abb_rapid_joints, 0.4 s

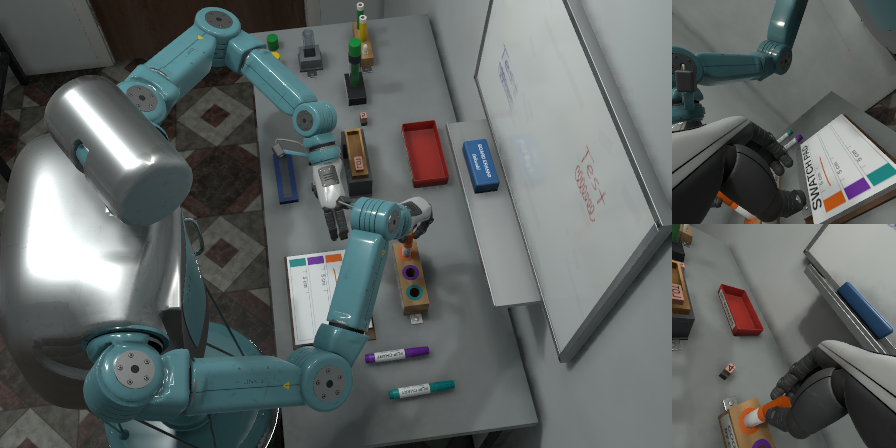R joints 70 2 -60 83 33 -78 32, 567 81 127, 0 2 -100, 84 54 1, 9, tips 14 32 124, 20 55 125, 4 57 125. L joints 68 63 -75 119 107 -37 -46, 423 125 109, 5 -32 -95, -16 93 -32, 30, tips 15 -24 124, 21 -69 125, 4 -69 125. Torso joints 227. Base. Camera 375 -581 1326, 4 51 -86, 99 -12 -3
T_ROB_R: MoveAbsJ [70.0,1.7,-59.6,83.1,33.4,-78.4,31.8], vmax, fine, tool0;
T_ROB_R: g_MoveTo 8.8;
T_ROB_R: Set_thumb [14.2,32.4,123.9];
T_ROB_R: Set_index [20.5,55.3,125.4];
T_ROB_R: Set_middle [3.6,56.9,125.1];
T_ROB_L: MoveAbsJ [67.9,62.9,-75.3,118.5,106.8,-36.5,-46.2], vmax, fine, tool0;
T_ROB_L: g_MoveTo 30.0;
T_ROB_L: Set_thumb [14.6,-24.2,123.8];
T_ROB_L: Set_index [20.7,-69.0,124.8];
T_ROB_L: Set_middle [4.0,-69.3,125.2];
Set_torso [226.8];
Set_base [0.0,0.0,0.0];

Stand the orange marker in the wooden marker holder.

T_ROB_R: MoveAbsJ [70.8,1.4,-59.2,83.4,33.8,-79.4,31.9], vmax, fine, tool0;
T_ROB_R: g_MoveTo 13.4;
T_ROB_R: Set_thumb [14.2,30.7,124.0];
T_ROB_R: Set_index [20.8,58.1,125.8];
T_ROB_R: Set_middle [3.8,59.9,125.3];
T_ROB_L: g_MoveTo 30.7;
T_ROB_L: Set_thumb [14.8,-24.1,123.8];
T_ROB_L: Set_index [20.7,-68.2,124.8];
T_ROB_L: Set_middle [4.0,-68.5,125.2];
Set_base [0.0,0.1,0.0];
